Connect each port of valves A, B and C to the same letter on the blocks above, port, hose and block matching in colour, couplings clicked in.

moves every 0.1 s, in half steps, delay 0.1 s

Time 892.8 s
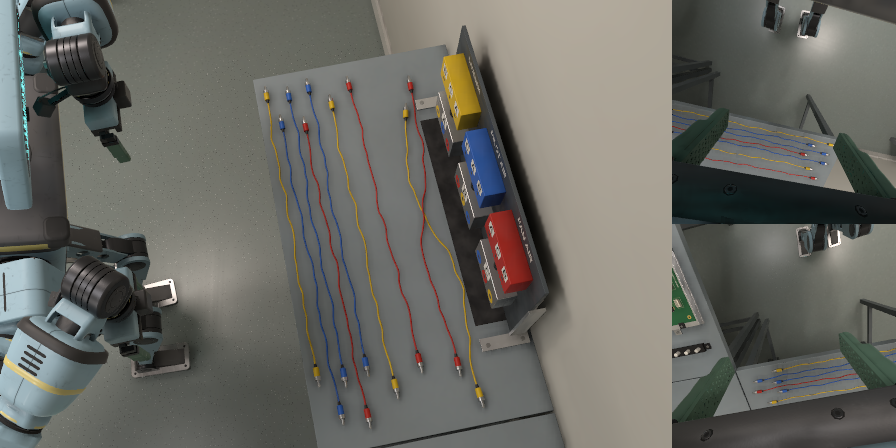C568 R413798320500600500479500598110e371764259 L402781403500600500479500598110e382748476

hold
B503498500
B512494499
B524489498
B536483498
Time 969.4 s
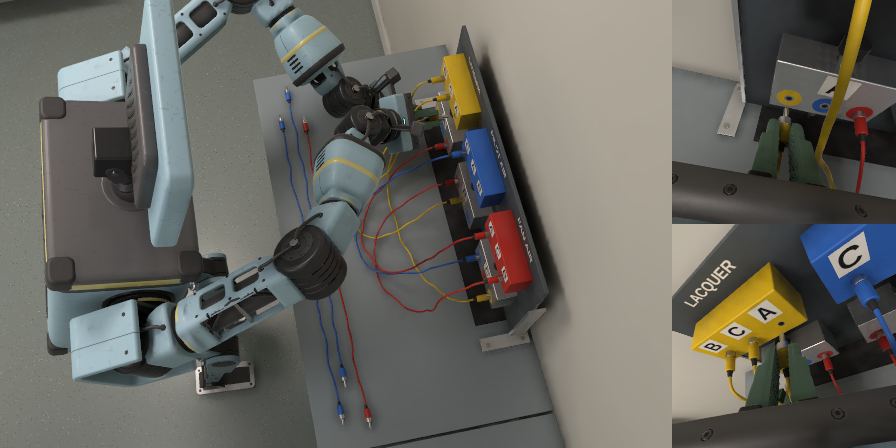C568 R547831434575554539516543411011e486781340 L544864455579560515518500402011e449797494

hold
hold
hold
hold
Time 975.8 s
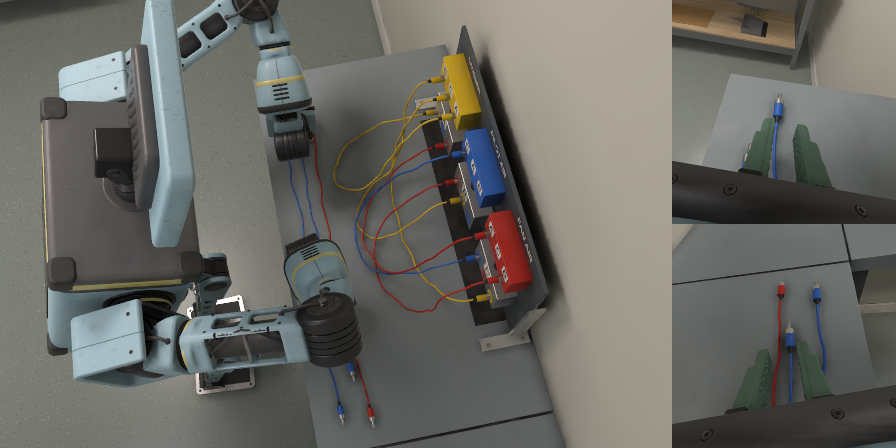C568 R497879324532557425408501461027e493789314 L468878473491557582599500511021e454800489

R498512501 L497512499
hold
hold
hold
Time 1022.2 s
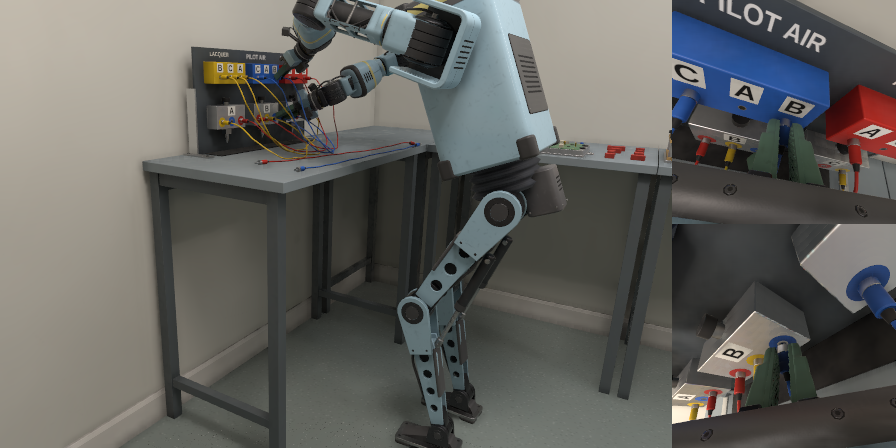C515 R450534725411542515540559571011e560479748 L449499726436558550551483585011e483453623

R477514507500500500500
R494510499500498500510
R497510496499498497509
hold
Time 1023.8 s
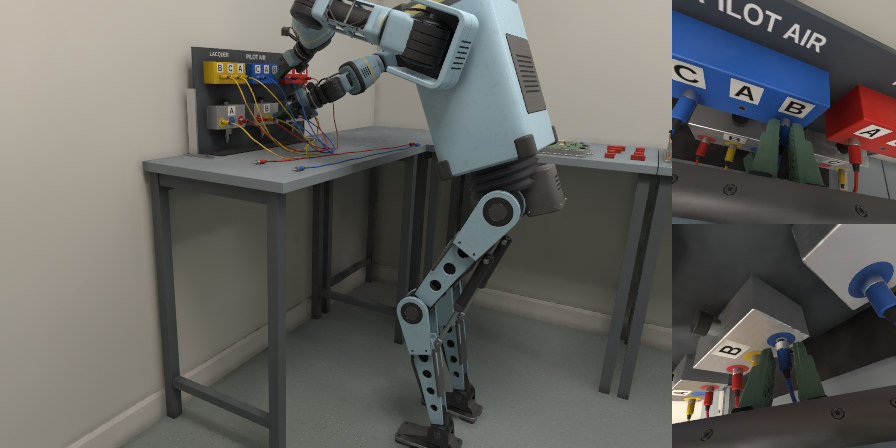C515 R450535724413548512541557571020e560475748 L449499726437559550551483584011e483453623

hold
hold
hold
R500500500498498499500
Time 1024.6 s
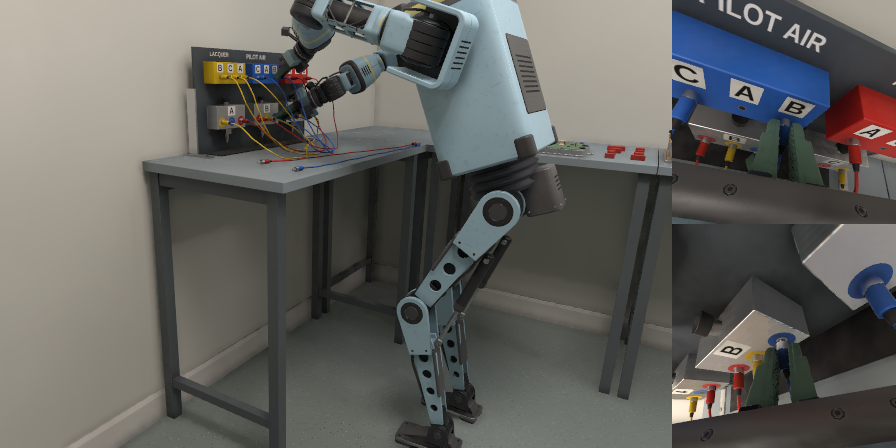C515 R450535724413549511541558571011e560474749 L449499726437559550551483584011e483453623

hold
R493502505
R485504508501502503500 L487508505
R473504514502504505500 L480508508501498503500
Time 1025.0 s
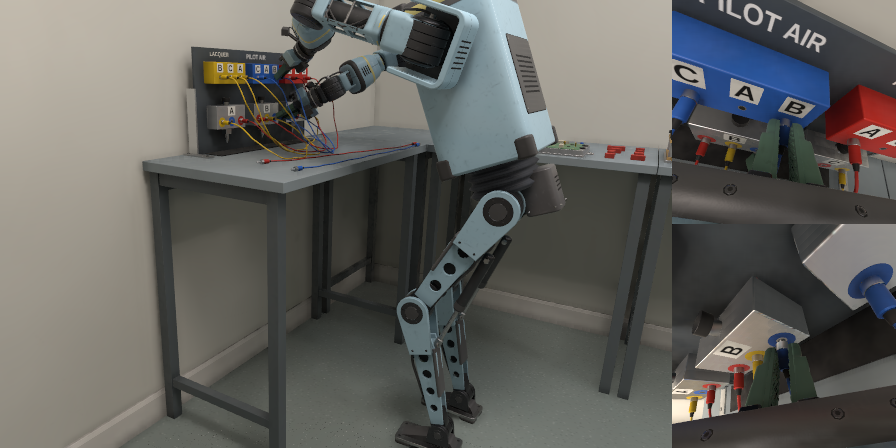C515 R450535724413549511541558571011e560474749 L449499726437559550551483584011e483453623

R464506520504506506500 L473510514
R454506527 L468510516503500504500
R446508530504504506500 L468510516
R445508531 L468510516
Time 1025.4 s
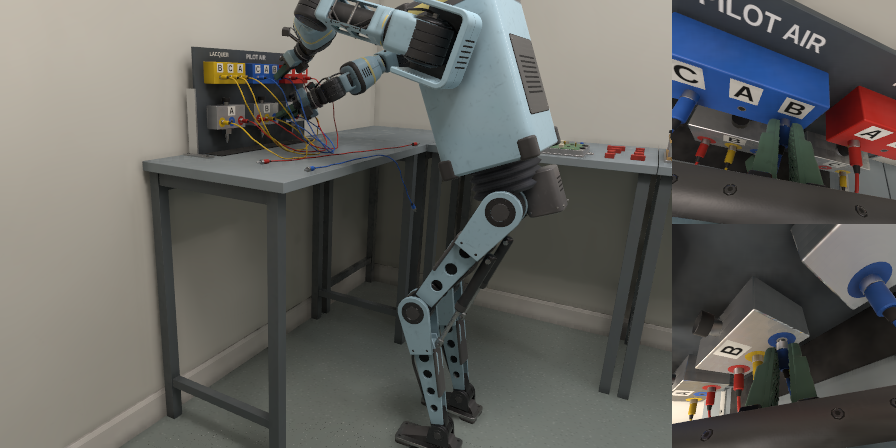C515 R450535724413547512541558571011e559476748 L449499726435558550550484585011e484454624

hold
R486512506498500499500 L483512507499500497500 B500500500
hold
L483514507500500500500
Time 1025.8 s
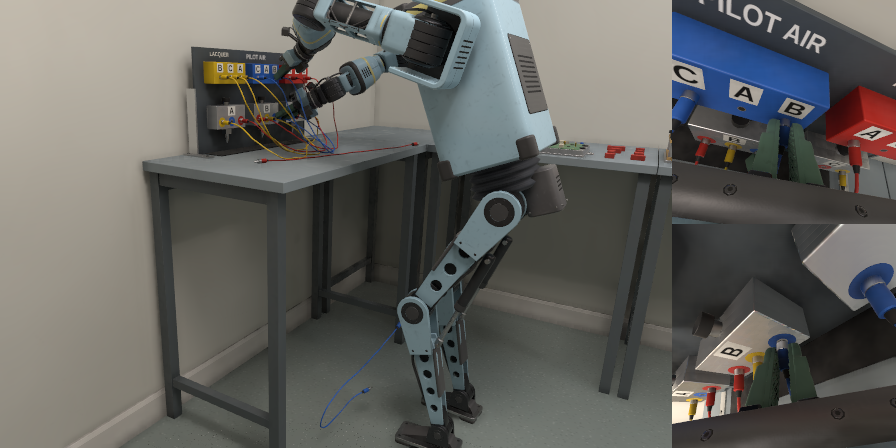C515 R450535724413547512541558570011e560476748 L449499726436559550550483585011e483454624

hold
hold
hold
hold
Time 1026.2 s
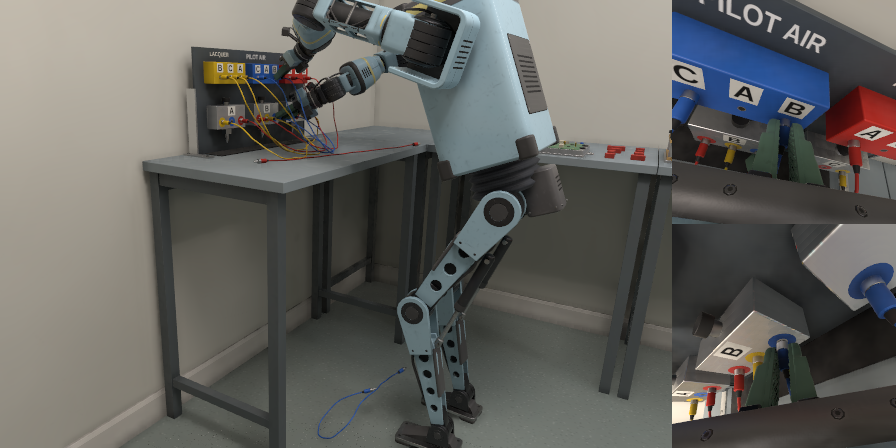C515 R450535724413547512541558570011e560476748 L449499726436558550550483585011e483454623

hold
hold
R489508504 L487508505
R493504501501500498513 L489504504498500499513
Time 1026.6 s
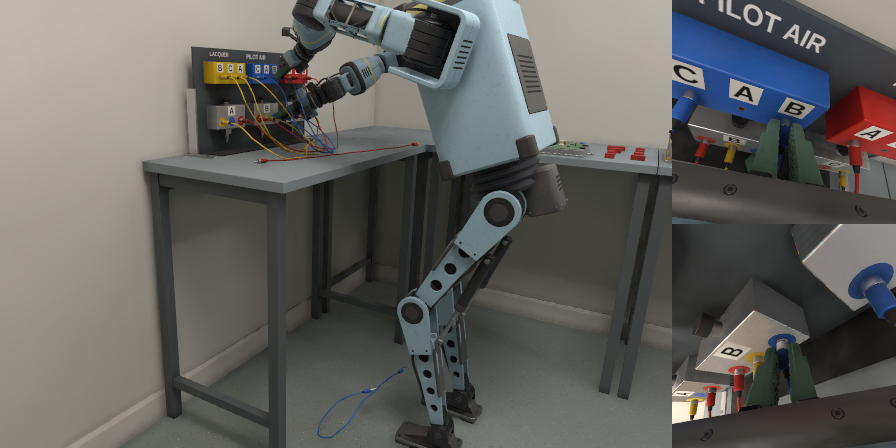C515 R450535724413547512541558570011e560476748 L449499726435558550550484585011e483454623

R495504502 L492502503
hold
hold
hold
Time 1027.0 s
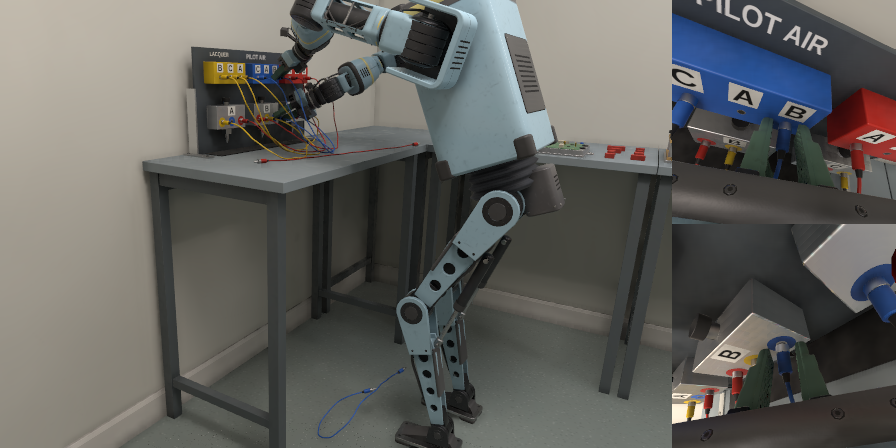C515 R449535724413548512541558571024e560476748 L448500727436559549550484585024e483453623

R500500500
hold
hold
hold
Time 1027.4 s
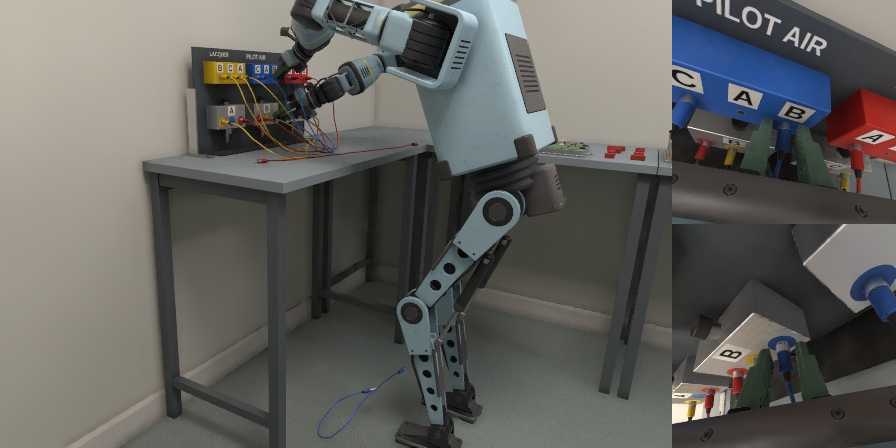C515 R449535724413548512541558571024e560476748 L448499727436559549550484585024e483453623

hold
hold
R501500498
R502500496
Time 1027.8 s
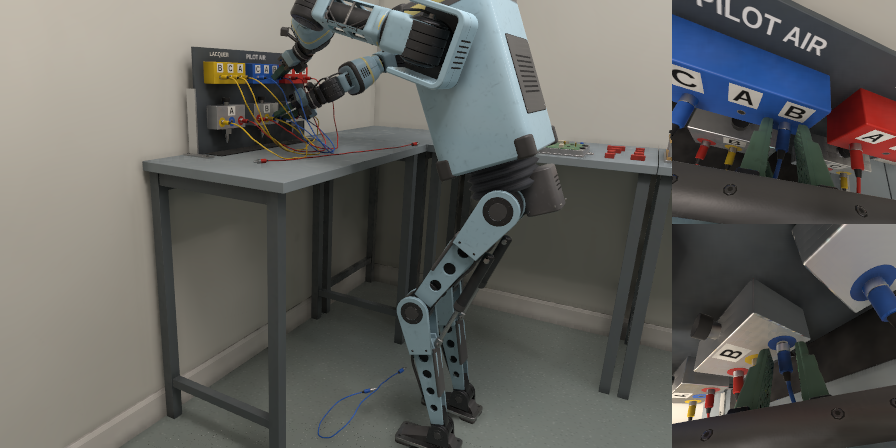C515 R449535724413548512541558571024e560476748 L448499727436559549550484585024e483453623

hold
hold
hold
hold
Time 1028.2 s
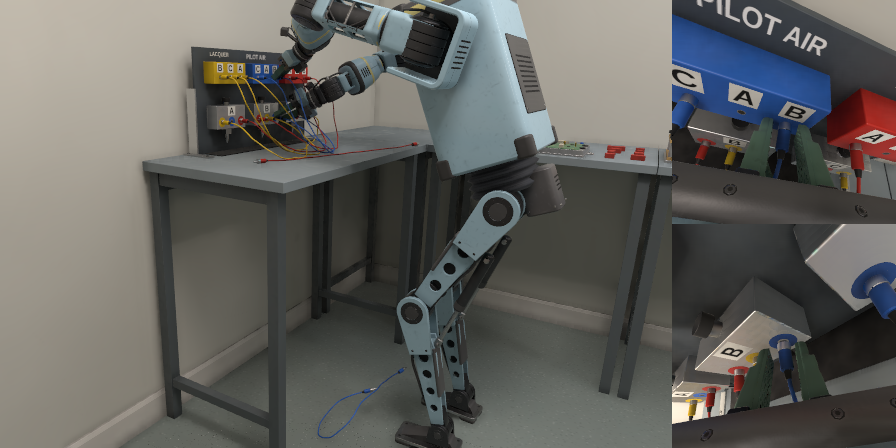C515 R449535724413548512541558571024e560475748 L448499727436559549550484585024e483453623

hold
hold
hold
hold
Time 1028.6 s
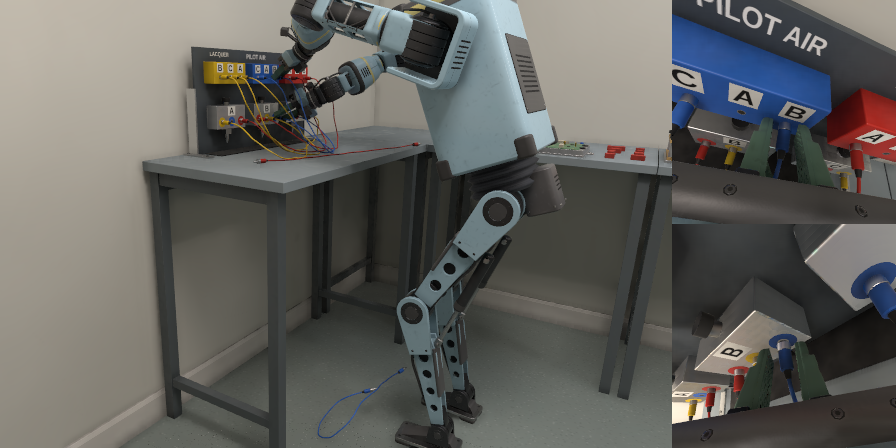C515 R449535724413548512541558571024e560476748 L448499727436559549550484585024e483453623

R504498500500500500503 L503500499500500500503
R524488496 L513490491
R549474490 L526476479
R574466480 L541466462500494500500
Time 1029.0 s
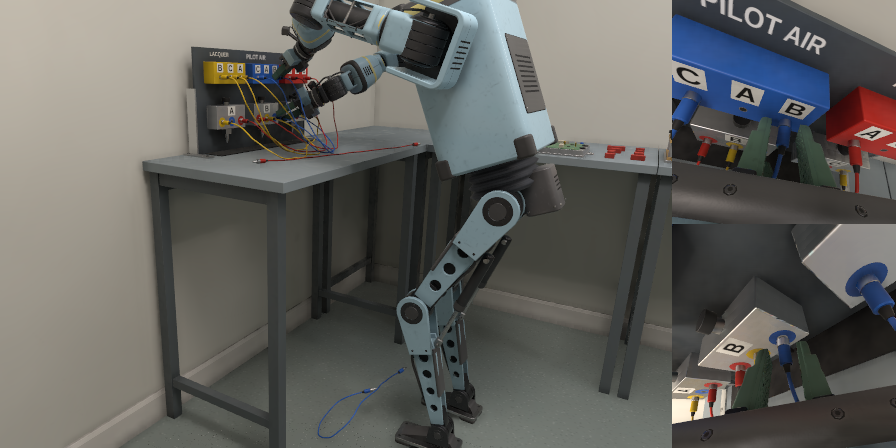C515 R453533723413548512541558571027e561475750 L450498725436559549550484585027e483452623

R588466469500502500500 L549466448498486499500
R586470464500512496500e528468516 L548474437498478499500e510454478
R585480465501524489500e502460496 L541482420496472500500
R605484479502544481500e487450485 L521492382494462499500
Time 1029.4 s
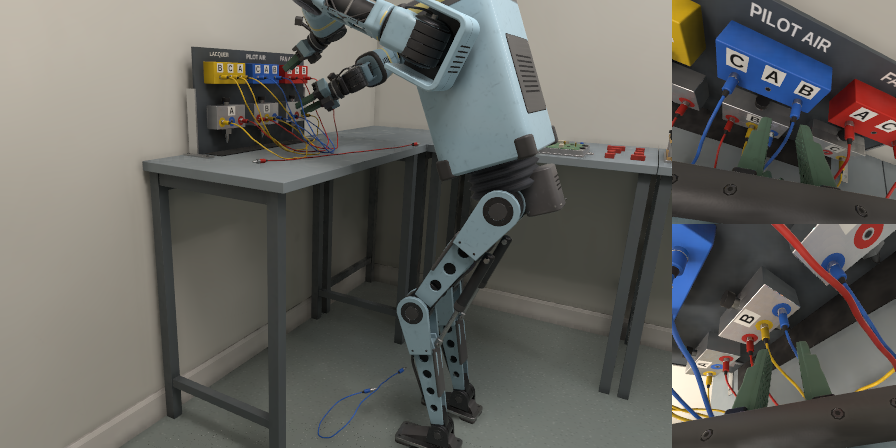C515 R471526717415549517547557568027e570469756 L460491713430559541540484590027e483444617

R631486496503560475500e481454480 L502502343492452498500
R647488522505568471500e489464486 L481506322492446498500
R654490545505572471500e498464490 L470508317492444498500
R657498562503574470500e510470498 L464520321492444498500
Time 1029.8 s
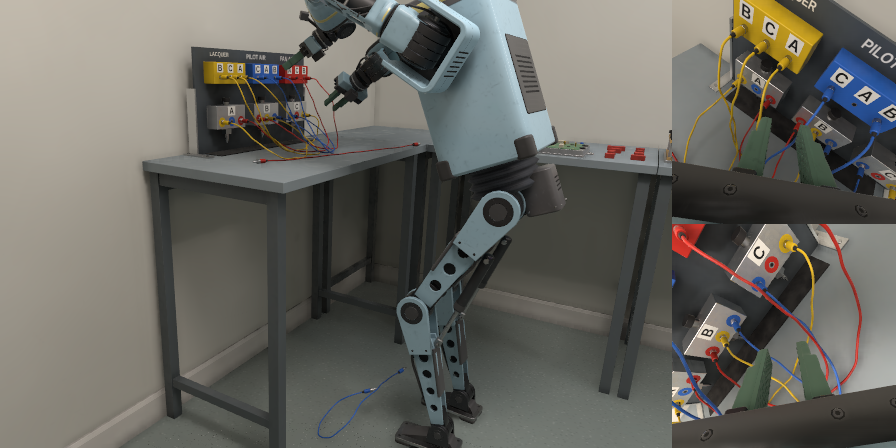C515 R499523718439561551580544541027e568460753 L459491680421560513507489599027e481436605

R654506567503574470500e515468501 L464538325492444498500
R652518566504574469500e514462498 L471576348491442500500
R652532562504574469500e513470500 L482618380491442500500
R647548559503574470500e513494506 L494646433492444498500
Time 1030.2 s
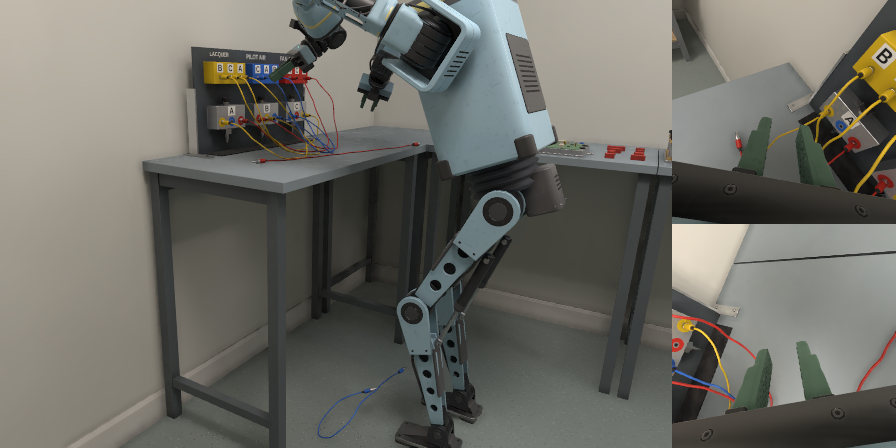C515 R532525732487568572597525494027e571453753 L452503646423560477467493594027e476438590

R641566557503574470500 L509664477492444498500
R628582548503574470500 L515666501491446500500
R611594538505572471500 L515656505491450500500
R571582518504554478500 L511614501496464500500e512590554
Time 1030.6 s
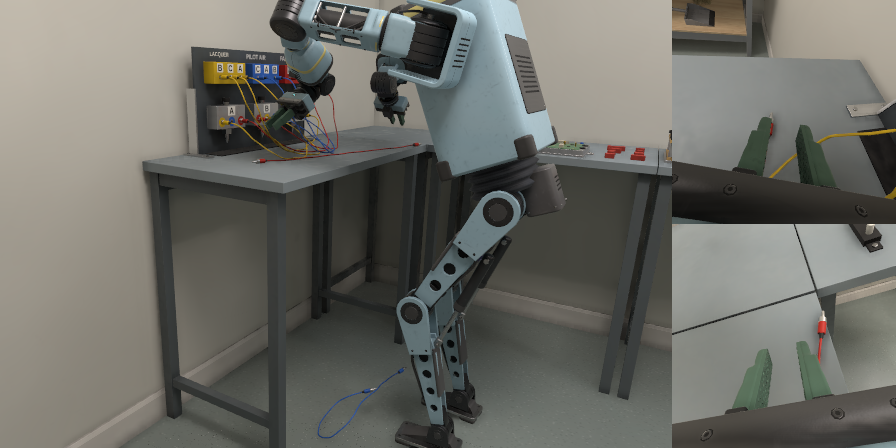C515 R561539743540563567583506445027e576458757 L454537641439558446432498574027e472461604

R530556503502534486500 L505562498498482499500
R506526496501516494500 L501522498500494500500
R502512496
hold
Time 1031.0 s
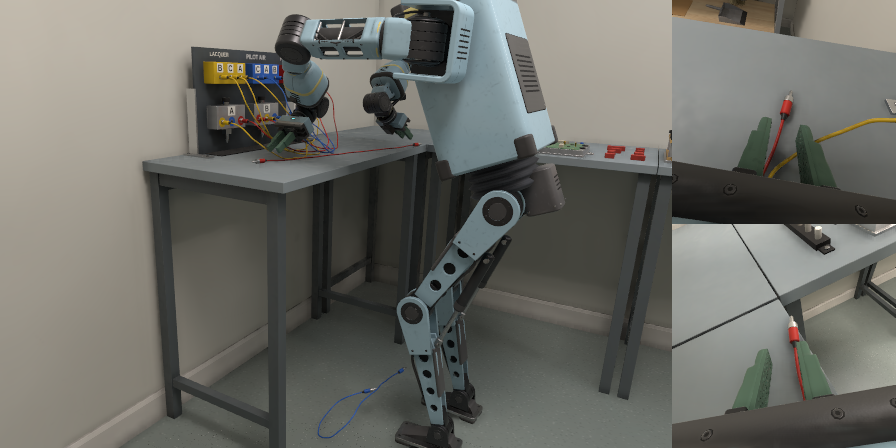C515 R567550744560557557569500428027e575469758 L455550641447557437423500564027e474475612

hold
hold
hold
hold
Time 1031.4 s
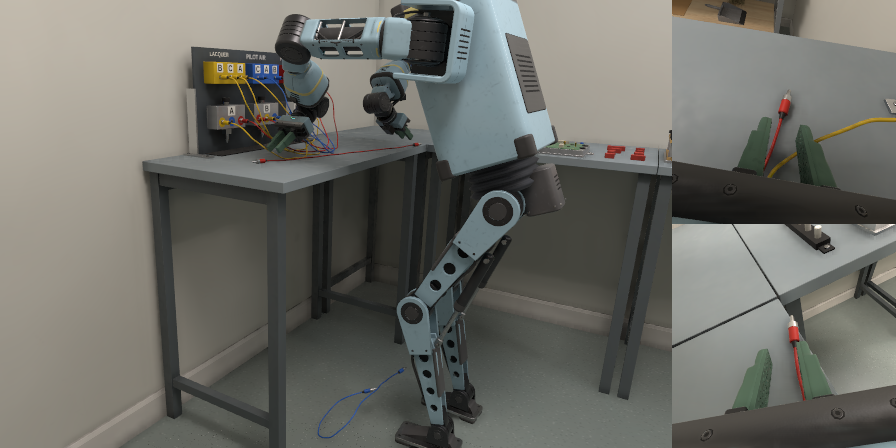C515 R567550744559557557569500428027e575470758 L455549641447557437423500564027e474474612

hold
hold
hold
hold
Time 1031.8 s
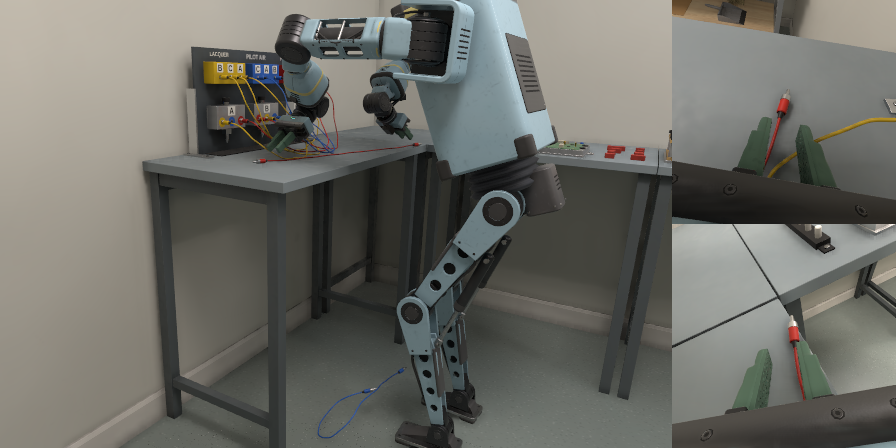C515 R567550744559557557569500428027e575470758 L455549641447557437423500564027e474474612

L490506480501502498513
L481512457501506498500
L475518450500508500500
L474522457500506500500
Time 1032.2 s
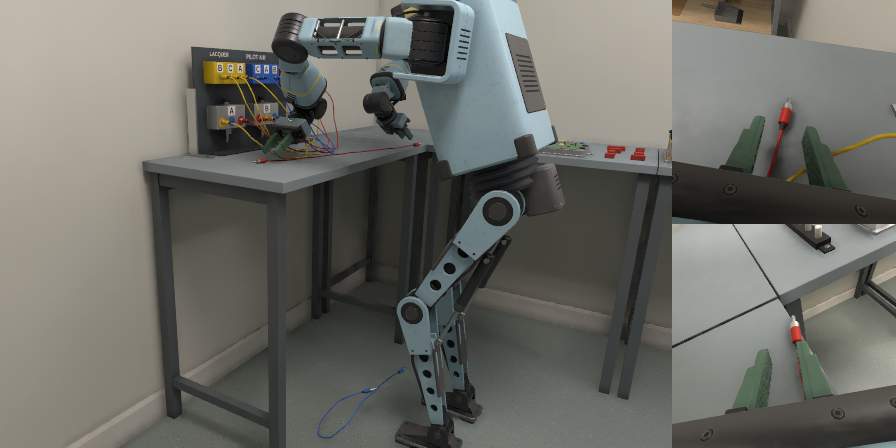C515 R567550744559557557569500428027e575470758 L452551635446558439425500566040e472474608

L482524469500504500500
L488522483
L495514493
hold
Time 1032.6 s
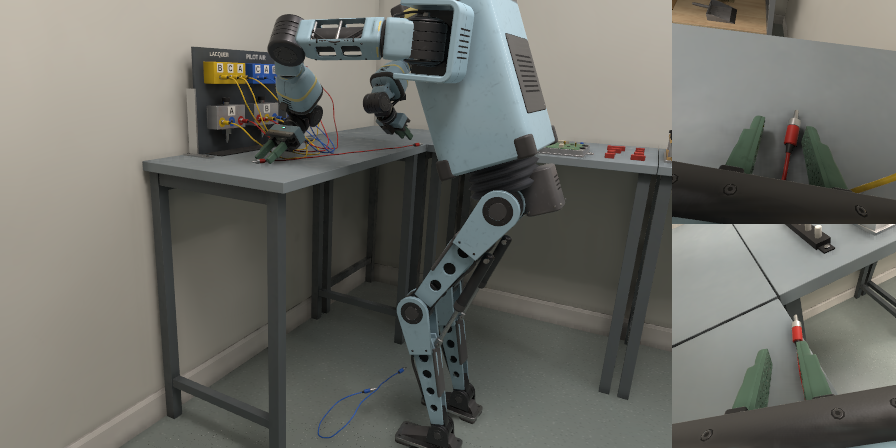C515 R567550744559557557569500428027e575470758 L448556629444557440427500568040e470476602

hold
L500500500501500498460
hold
hold
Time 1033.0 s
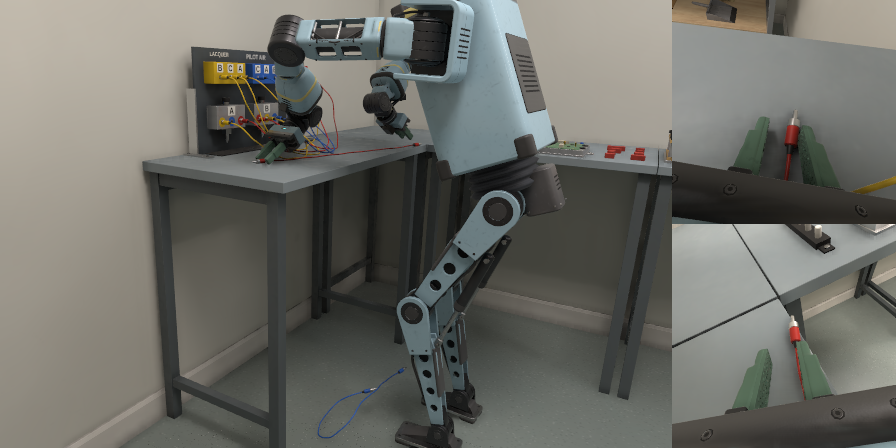C515 R567550744559557557569500428027e575470758 L448556629444558441427500568024e470476602

hold
hold
hold
hold
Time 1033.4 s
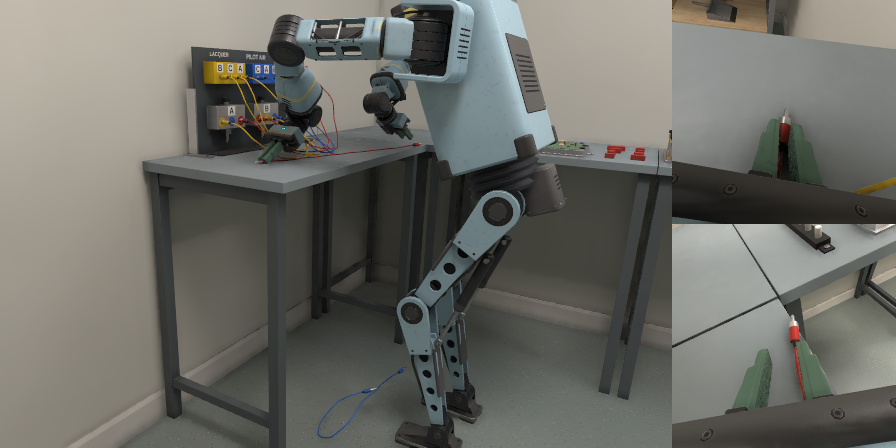C515 R567550744559557557569500428027e575470758 L448556629444558441427500568011e470476602

hold
hold
hold
hold
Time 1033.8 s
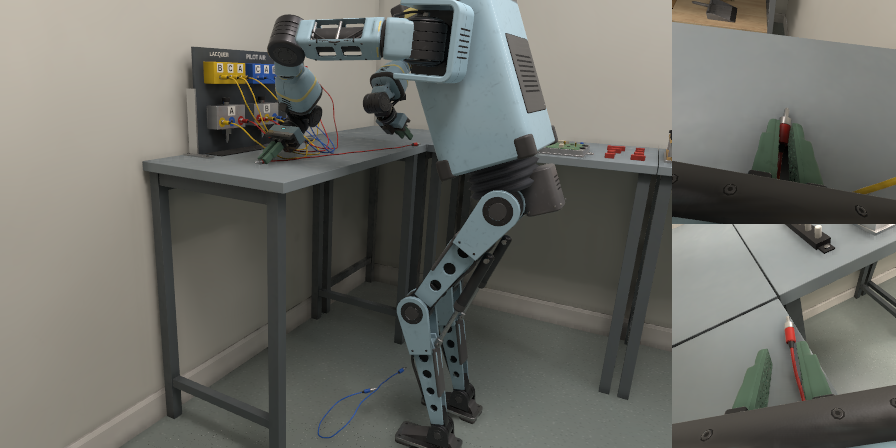C515 R567550744559557557569500428027e575470758 L448556629444558441427500568011e470476602

hold
hold
hold
R512506517500500500513
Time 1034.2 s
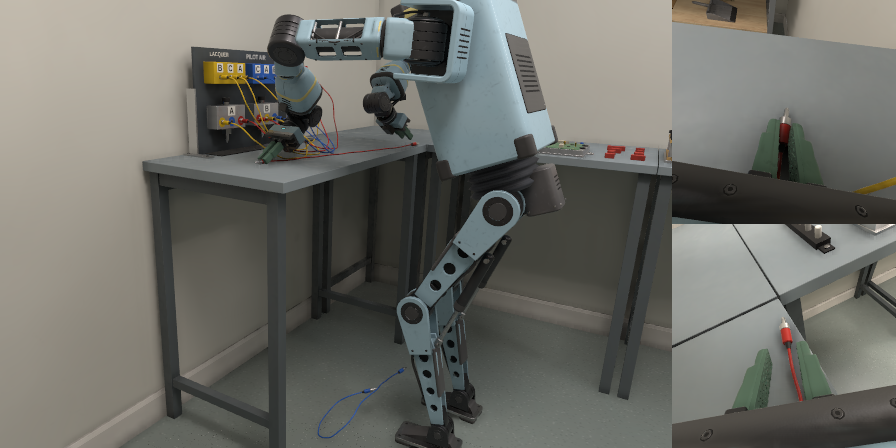C515 R567550744559557557569500428027e575470758 L448556629444558441427500568011e470476602

R522514533
R526522539 L500500500
R524524534e520506510
R518524522
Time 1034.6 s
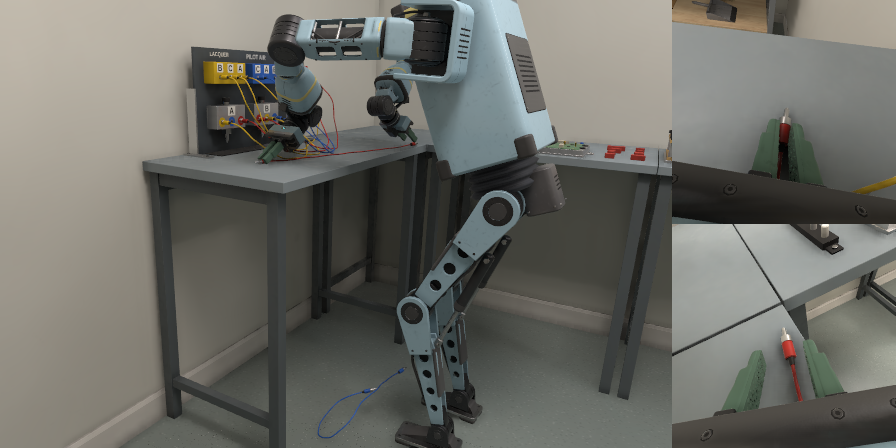C515 R572553751559557557569500428040e579470761 L448556629444558441427500568011e470476602

R512520512
R506512505
hold
R500502500500500500460
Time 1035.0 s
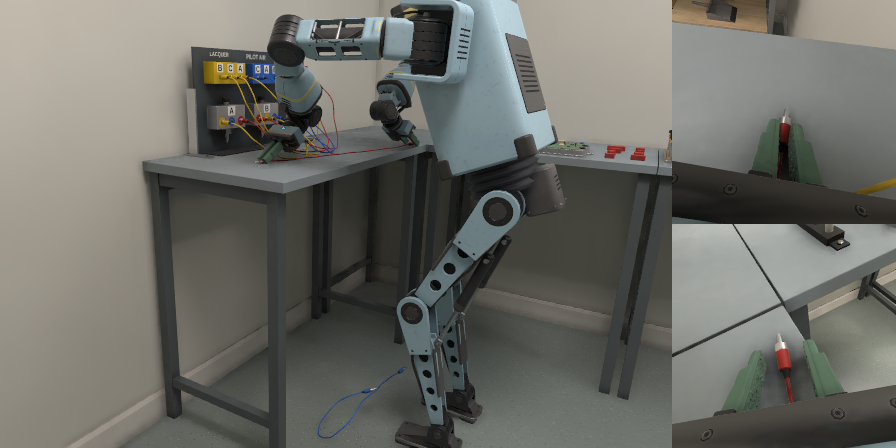C515 R574556753559557557569500428040e581472762 L448556629444558441427500568011e470476602

hold
hold
hold
hold
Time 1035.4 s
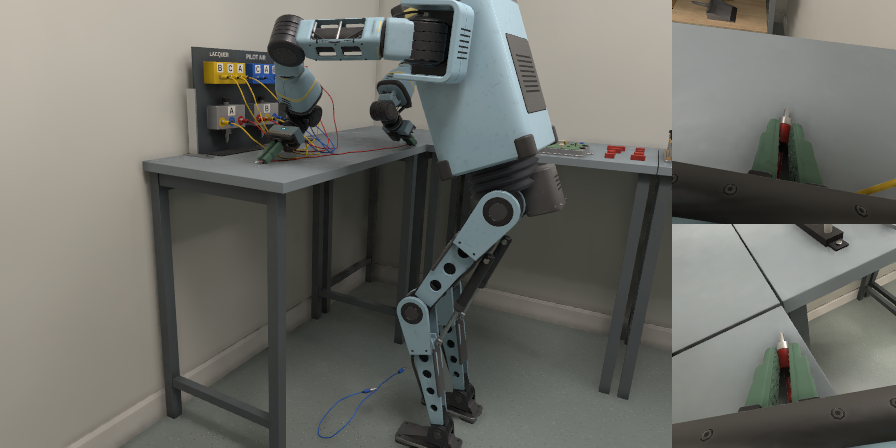C515 R574557753560557557569500428011e581472762 L448556629444558441427500568011e470476602

hold
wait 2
R496480500499496502500 L501484503
R490456497498492504500 L502466505500502500500e500472500
R479436497499482506500 L503446508504508502500
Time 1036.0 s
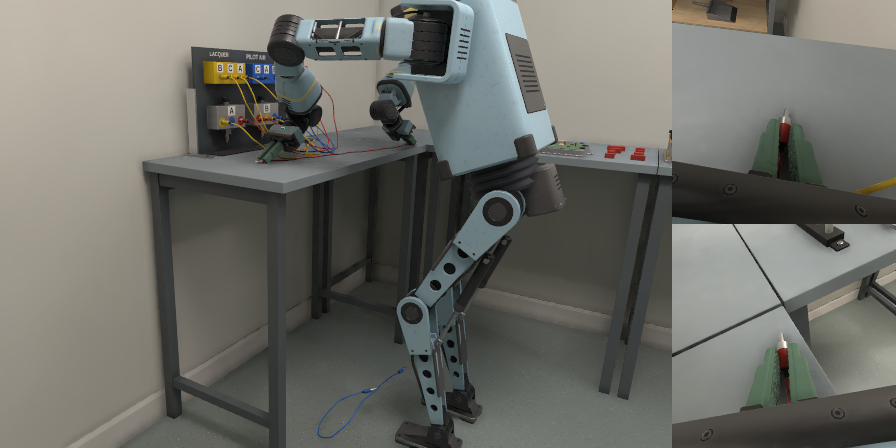C515 R574555753559557557570500429011e582471762 L448555629444558441427500568011e470475602

R469428496500472509500 L505434507506512501500
R456424499499468511500 L504422506509516500500
R448428502499466511500e511440492 L504420506511518501500
R443434504499466511500 L504420506510518503500
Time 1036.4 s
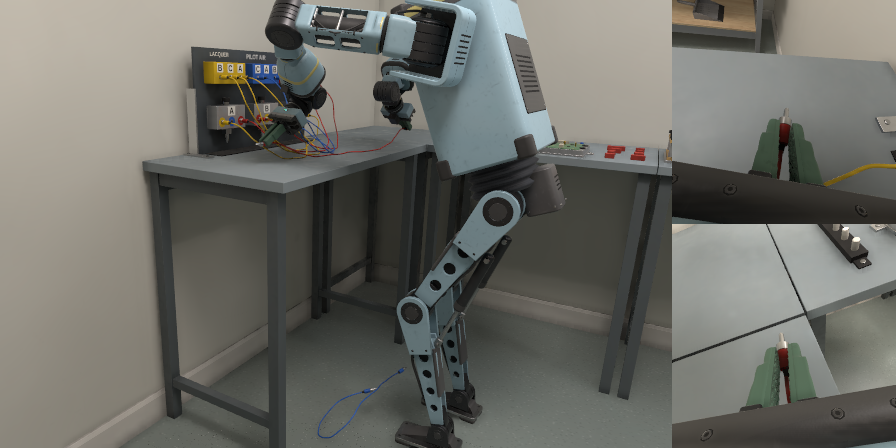C515 R567540752543561566582504442011e585460762 L449541631439560448433497574011e469464597

R438436504498464513500 L504420506510518503500e506440459
R437436503498464513500 L503418508511518501500e510438456
R437438503498464513500 L504420511511520501500
R434438504498466513500 L504422520513520502500
